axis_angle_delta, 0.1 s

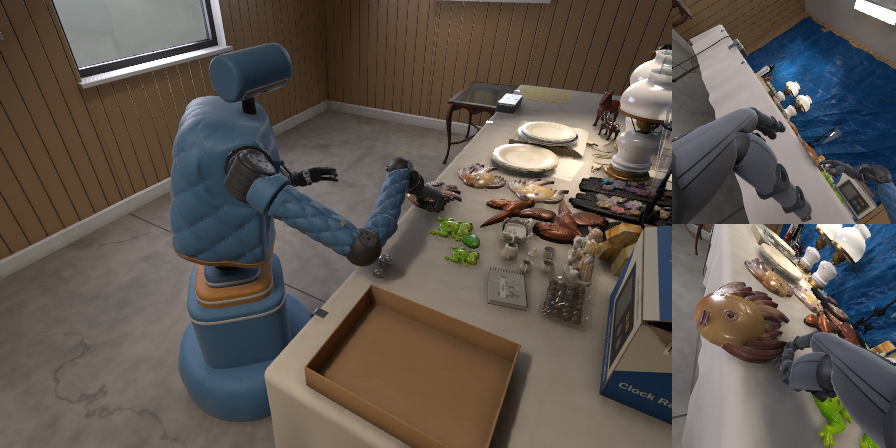R 655 -152 747, 4 0 -100, 99 9 4, 0, tips 35 77 94, 30 110 121, 6 40 65, -13 38 59. L 387 274 701, 33 -93 18, -93 -35 -9, 96, tips 17 13 122, 29 -106 123, 6 -107 125, -18 -107 121. Camera 160 -1148 1455, 16 81 -56, 98 -21 -3

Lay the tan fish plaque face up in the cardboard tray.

right position: -1.4 1.1 0.2; rotation: -0.07 0.65 0.76 0.7; thumb: 0.0 0.1 -0.1; index: 0.0 -0.4 0.2; middle: 0.0 0.0 0.0; ring: 0.0 0.0 0.0
left position: 0.0 0.0 0.0; index: 0.0 0.0 0.0; middle: 0.0 0.0 0.0
